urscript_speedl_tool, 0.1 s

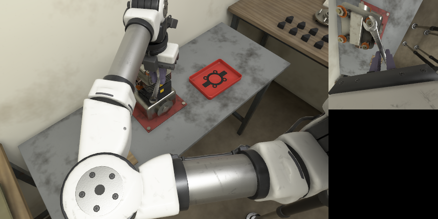R -36 479 422, 2 100 1, 95 -2 -31, 15. Base. Camera 1458, -4 84 55, 100 4 0

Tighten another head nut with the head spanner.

speedl(in_tool([0.001, 0.007, 0.000, -0.01, 0.00, -0.08]), a=5)
rq_move(255)
set_base([0.000, 0.000, 0.00])
